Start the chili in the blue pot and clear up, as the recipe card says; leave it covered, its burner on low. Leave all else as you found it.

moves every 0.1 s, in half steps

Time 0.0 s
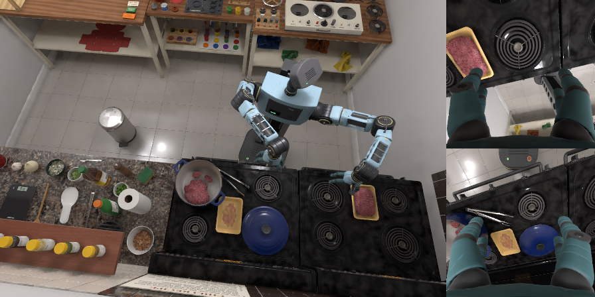C569 R555790341500600500593500462112t519434631i519566631m481566631r481434631e521750408 L656811319500600500407500538111t519566631i519434631m481434631r481566631e697770381

R499500504 L499498504
R499502502
R497510495497498497500
R494522482491494495500
R492540465486488491500e473526486
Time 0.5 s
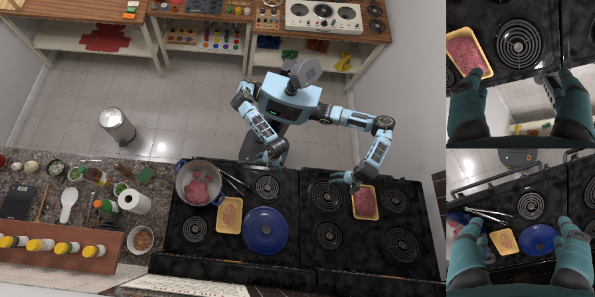C569 R555792339501600499593499463112t519434631i519566631m481566631r481434631e520751408 L656811319500600500407500538111t519566631i519434631m481434631r481566631e697771381

R494560451479482488500e462540480
R494576435471476484500e451556475
R497588422461470481500e439568476
R501592413451464478500e428582477
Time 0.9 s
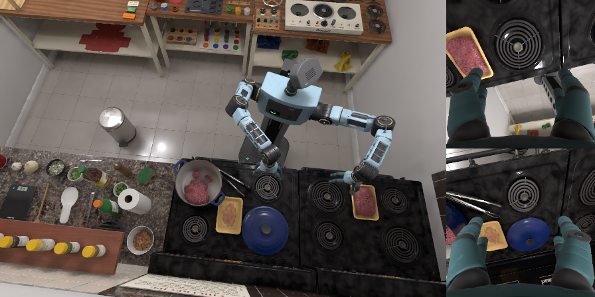C569 R554804329510598485596487477112t519434631i519566631m481566631r481434631e512759404 L656811319500600500407500538111t519566631i519434631m481434631r481566631e697771381

R507592410439460473500e419598482
R511582411428458472500e413614493
R512566416415456471500e410628506
R510540428402458471500e410640522
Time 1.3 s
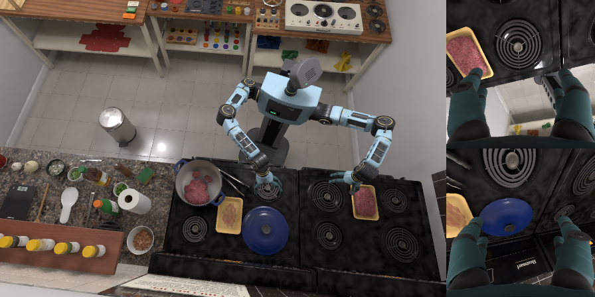C569 R556819312532583455595469509112t519434631i519566631m481566631r481434631e499777402 L656811319500600500407500538111t519566631i519434631m481434631r481566631e698771381

R503512449388460473500e410648540
R491478477376464478500e418650559
R473440498365472490500e433632566
R464406509362478508500e453600560
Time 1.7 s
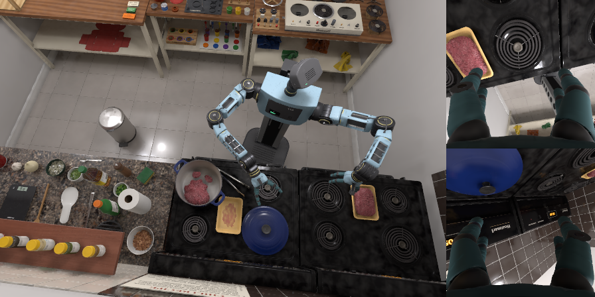C569 R557818304552542426585475545112t519434631i519566631m481566631r481434631e484801411 L656811319500600500407500538111t519566631i519434631m481434631r481566631e698771381

R474392522364478523500
R494400545370472535500e486546530
R516428575378462545500e490536525
R536470604389452554500e491534524
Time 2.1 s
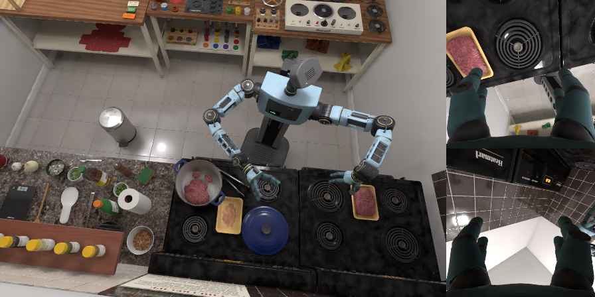C569 R554798309565484425574537556112t519434631i519566631m481566631r481434631e480810417 L656811319500600500407500538111t519566631i519434631m481434631r481566631e698771381

R545518628402444562500e491528524
R548560630419438570500e494520516
R540588608442440580500e499500502
R527600568466450589500e503472484
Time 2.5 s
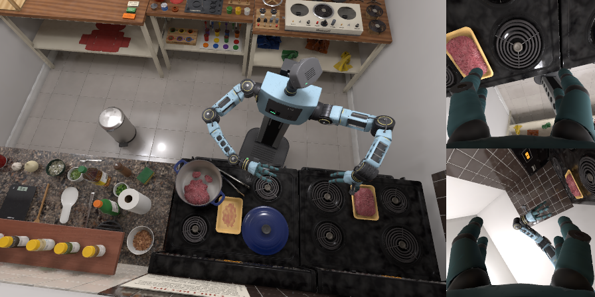C569 R562805331591486461532585543112t519434631i519566631m481566631r481434631e479813421 L656810319500600500407500538111t519566631i519434631m481434631r481566631e698771381

R503604531482464594500e506452474
R476600504492476597500e509442471
R449594489498488594500e510444472
R428580480500498588500e510448475
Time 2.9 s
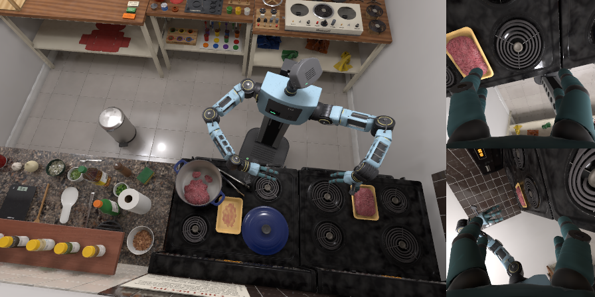C569 R560824334591535477475590537112t519434631i519566631m481566631r481434631e480805417 L656811319500600500407500538111t519566631i519434631m481434631r481566631e697771381

R417566475501506581500e509448479
R414548473500510572500e510452482
R415534474499512564500e510460488
R425520477498512553500e506470489
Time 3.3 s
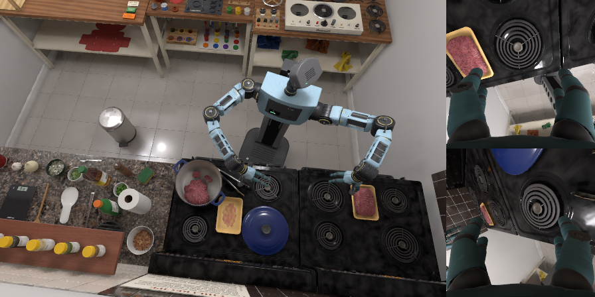C569 R546835329566570474441570539112t519434631i519566631m481566631r481434631e481798415 L656811319500600500407500538111t519566631i519434631m481434631r481566631e697771381

R437512482498512540500e505478494
R456506487498510527500
R474500494500506516500
R488500498
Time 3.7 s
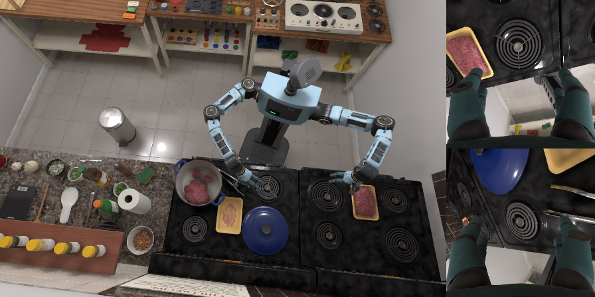C569 R536837326550581470431558543112t519434631i519566631m481566631r481434631e481794414 L656811319500600500407500538111t519566631i519434631m481434631r481566631e698771381

hold
R500500503499500502500
hold
R499498504
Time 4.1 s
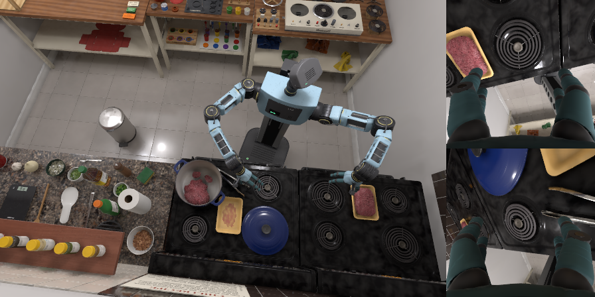C569 R536837325549582470430557543112t519434631i519566631m481566631r481434631e481794414 L656811319500600500407500538111t519566631i519434631m481434631r481566631e698771381

hold
L503500503499498502500
L512504502499494504500
L522510502501490508500e511512509
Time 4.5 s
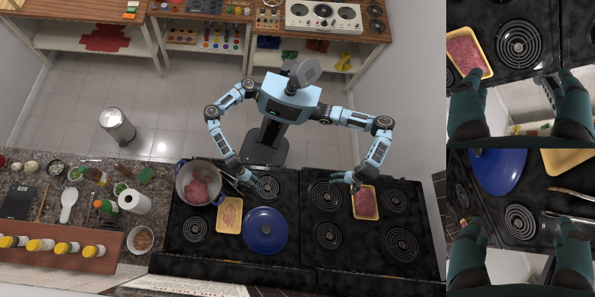C569 R536837326549582470430557543112t519434631i519566631m481566631r481434631e481794414 L657811319498600500407499536111t519566631i519434631m481434631r481566631e698772382

L529518503503486513500e514516514
L533526504503484515500e519524518
L533536504505482519500e522538518
L529546503507482524500e521548512
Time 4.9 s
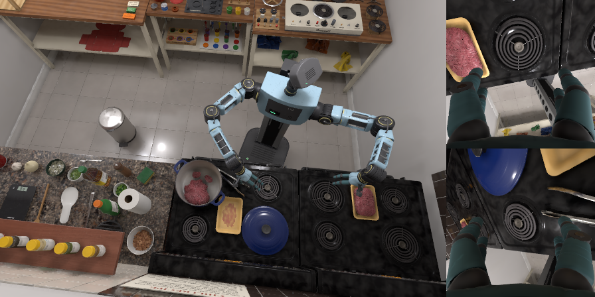C569 R536837326549582470430557543112t519434631i519566631m481566631r481434631e481794414 L662816319488599502404488527111t519566631i519434631m481434631r481566631e702777385

L517556501508484528500e519560508
L500564497510486529500e514566501
L478570495511490530500e508570491
L455572494511496530500e498570475
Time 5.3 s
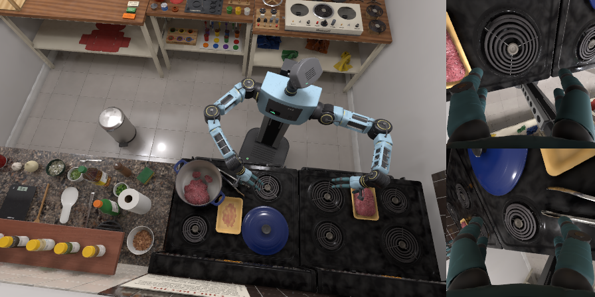C569 R536837326549582470430557543112t519434631i519566631m481566631r481434631e481794414 L662827317470595506406469517111t519566631i519434631m481434631r481566631e704787385

L431568490511502527500e490574466
L411560489509508523500
L395548486508514519500e461578440
L386538487506518515500e454550433
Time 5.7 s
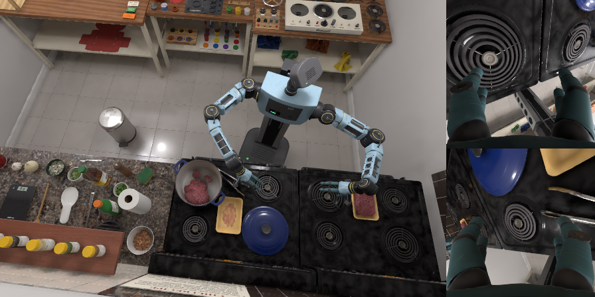C569 R536837326549582470430557543112t519434631i519566631m481566631r481434631e481794414 L646838315458590514413456520111t519566631i519434631m481434631r481566631e701800378

L385524486502520507500e452512435
L389510487499522502500e451480434
L400500490497522495500e450464438
L415494490492520491500e454458446
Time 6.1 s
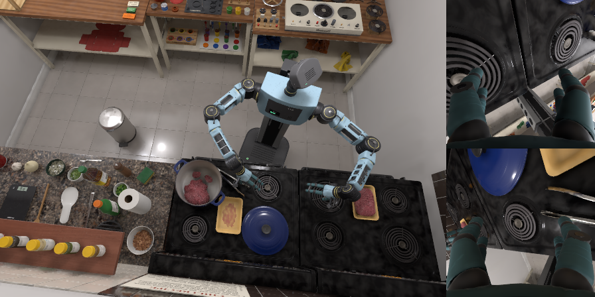C569 R536837326549582470430557543112t519434631i519566631m481566631r481434631e481794414 L627840313460589520416455531111t519566631i519434631m481434631r481566631e692800367

L432488491490516487500
L449486489489512485500
L462486490491510485500
L472486490490508487500
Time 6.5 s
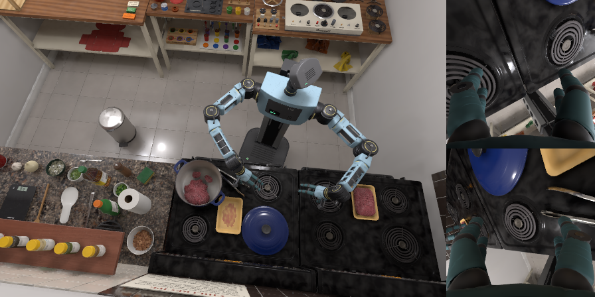C569 R536837326549582470430557543112t519434631i519566631m481566631r481434631e481794414 L620838311468593518416464539111t519566631i519434631m481434631r481566631e685796360

L481488492493506489500
Re501502496 L490490497494502492500e485444493
L496494499
hold
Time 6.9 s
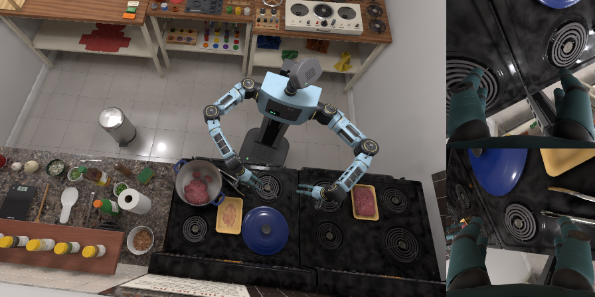C569 R536837326549582470430557543112t519434631i519566631m481566631r481434631e481794414 L617837309474595515415470542111t519566631i519434631m481434631r481566631e682789358

hold
hold
hold
hold
hold
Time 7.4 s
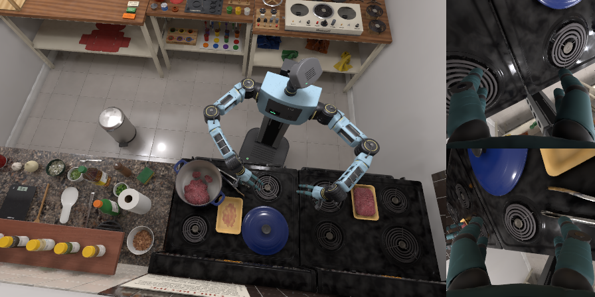C569 R536837326549582470430557543112t519434631i519566631m481566631r481434631e481794414 L617837309474595515415470542111t519566631i519434631m481434631r481566631e682788359

L498496506
hold
hold
L499498504
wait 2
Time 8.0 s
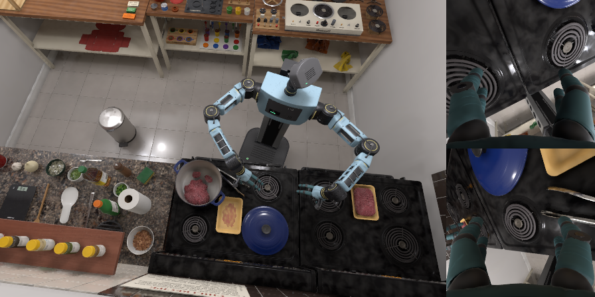C569 R536837326549582470430557543112t519434631i519566631m481566631r481434631e481794414 L617837309474595515415470542111t519566631i519434631m481434631r481566631e682788359

R499498504t500506500i500494500m500494500r500506500 L483510499502502504500t500494500i500506500m500506500r500494500
R501498506t500512500i500488500m500488500r500512500 L461526494504504508500t500488500i500512500m500512500r500488500
Rt500512500i500488500m500488500r500512500 L429548486507506514500t500488500i500512500m500512500r500488500
Rt500511500i500489500m500489500r500511500 L408562479509506518500t500489500i500511500m500511500r500489500
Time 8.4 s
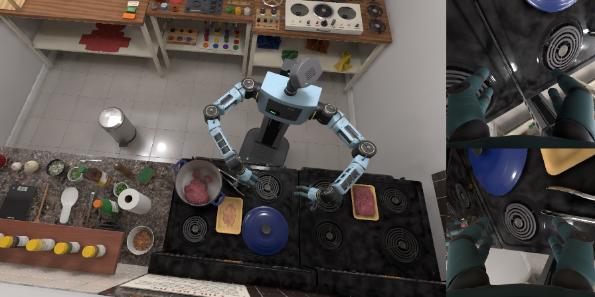C569 R536836326549582470430557543092t519446631i519555631m481555631r481445632e481794414 L609842308469593519417464543093t519554631i519445631m481445631r481555631e679790356

Rt500511500i500489500m500489500r500511500 L411560479508504519500t500489500i500511500m500511500r500489500
Rt500511500i500489500m500489500r500511500 L427548484506502515500t500489500i500511500m500511500r500489500
Rt500511500i500489500m500489500r500511500 L457526493t500489500i500511500m500511500r500489500
R501496506498500499500t500511500i500489500m500489500r500511500 L480510499t500489500i500511500m500511500r500489500
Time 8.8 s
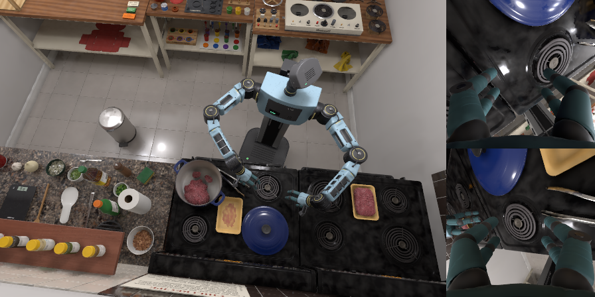C569 R536837326549582470430557543067t519459631i519543632m481543632r481457632e481794414 L598849305463590523421456543067t519541631i519457631m481457631r481543631e669794351

Rt500511500i500489500m500489500r500511500 L496502502499500502500t500489500i500511500m500511500r500489500
Rt500512500i500489500m500489500r500511500 Lt500488500i500511500m500511500r500489500
Rt500512500i500489500m500489500r500511500 Lt500488500i500512500m500512500r500488500
Rt500513499i500488499m500488499r500512499 Lt500487500i500512500m500512500r500488500
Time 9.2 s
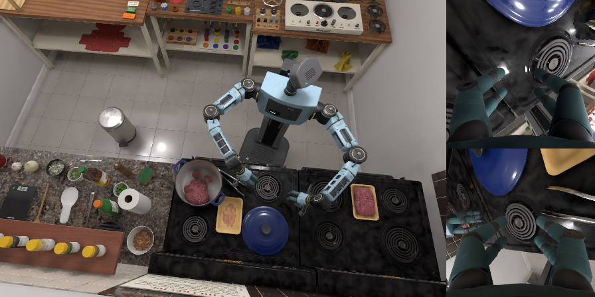C569 R536836326549582470430558543040t519474632i519530632m481530632r481470632e481794414 L598850305462590523421456543040t519526632i519470632m481470632r481530632e668794351

Rt500508499i500487499m500487499r500513499 Lt500489500i500513500m500513500r500487500
Rt500506500i500489500m500489500r500511500 Lt500494500i500508500m500508500r500492500
R501498506t500504500i500495500m500495500r500505500 Lt500497499i500506499m500506499r500494499
Rt500501500i500499500m500499500r500501500 Lt500497499i500504499m500504499r500496499
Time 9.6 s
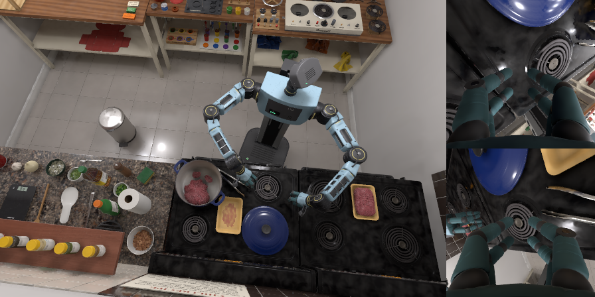C569 R536836326549582470430558543021t519482631i519519631m481519631r481481631e481794414 L598850305462590523421456543021t519518631i519480631m481480631r481520631e668794351

Rt500506498i500491497m500491497r500509497 Lt500493498i500510497m500510497r500490497
Rt500501500i500499500m500499500r500501500 Lt500498500i500504499m500504499r500496499
Rt500505499i500492498m500492498r500508498 Lt500495498i500509497m500509497r500491497
Rt500498501i500502501m500502501r500498501 Lt500504501i500497501m500497501r500503501
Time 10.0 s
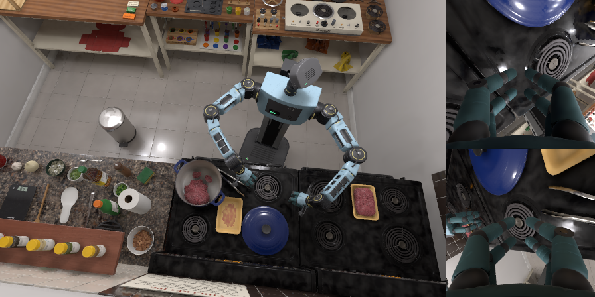C569 R536836326549582470430558543013t519486630i519514630m481514630r481486630e481794415 L598850305462590523421456543009t519513630i519488629m481488629r481512629e668794351

R500494503 L500494503e496492499
R500480503 L500480503e494480498
R500464503e503466497 L500462503e496462499
R499452504e503456497 L499450504e496452499
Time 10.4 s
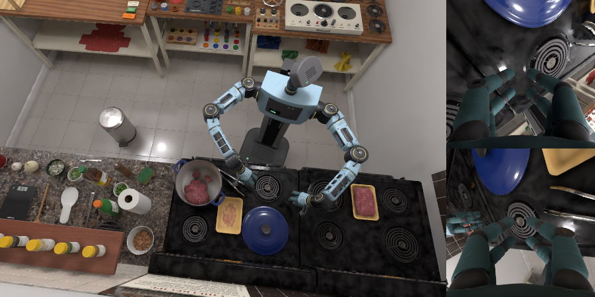C569 R536833326549582470430558543018t519483631i519517631m481517631r481483631e481791415 L598846304462590523421456543018t519517631i519483631m481483631r481517631e668791351

R499450504e503452497 L499450504e496450499
R499462504e503464497 L499462504e494462498
hold
hold
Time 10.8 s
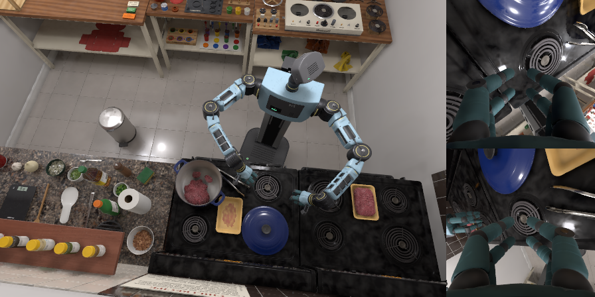C569 R536827326549582470430558543018t519483631i519517631m481517631r481483631e481785415 L598840305462590523421456543018t519517631i519483631m481483631r481517631e668784351

hold
hold
R500498503
hold
L500498503 B500501501
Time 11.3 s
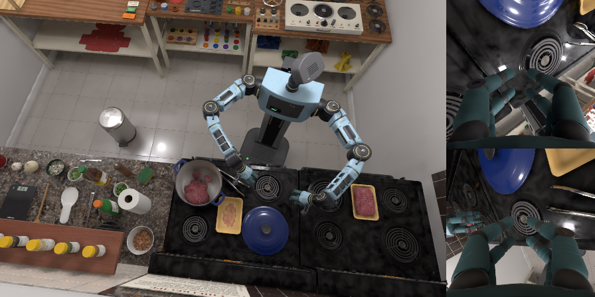C569 R536827326549582470430558543018t519483631i519517631m481517631r481483631e481785415 L598840305462590523421456543018t519517631i519483631m481483631r481517631e668784351

B500507505
B499516512
B498527520
B497537528
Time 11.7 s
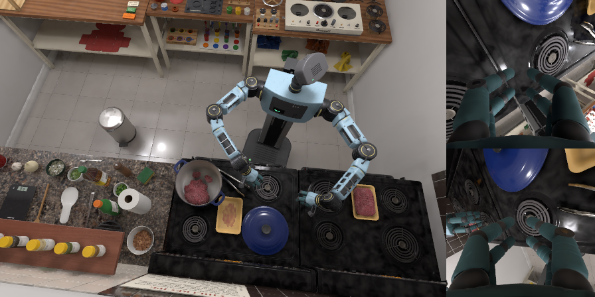C569 R547827322551581472429558540018t519483631i519517631m481517631r481483631e487785409 L610840303462590521419456540018t519517631i519483631m481483631r481517631e677784351

B496545534
B495552540
B494557544
B494562547
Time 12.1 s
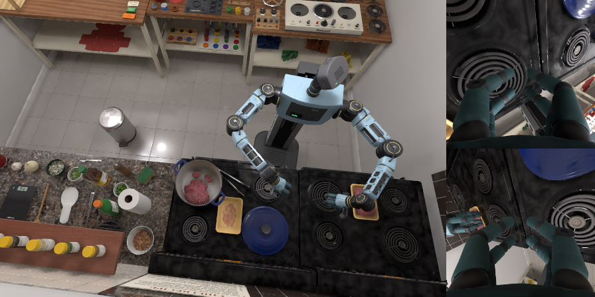C569 R585827311553582478425558531018t519483631i519517631m481517631r481483631e513784392 L649840300459590516416456531018t519517631i519483631m481483631r481517631e708784355

B493564549
B493566550
B493565550
B494563548
